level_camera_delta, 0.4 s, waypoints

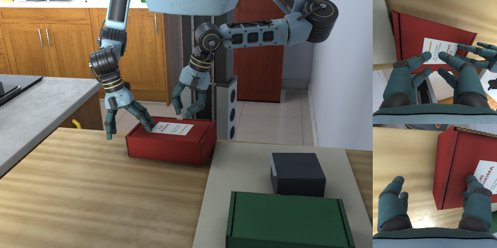R -190 552 1104, 25 97 -7, 94 -26 -20, 112, tips 18 -66 131, 19 66 131, -19 67 131, -19 -66 131. L -21 475 1069, -33 94 5, -94 -33 11, 12, tips 19 14 131, 19 -14 131, -19 -14 131, -19 14 131. Base. Camera 616, -2 44 90, 100 3 0

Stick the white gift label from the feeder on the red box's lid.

R497469501503500506471t500518500i500482501m500481501r500517500 L566495458499514499552t500526500i500474500m500474500r500526500 B500500500
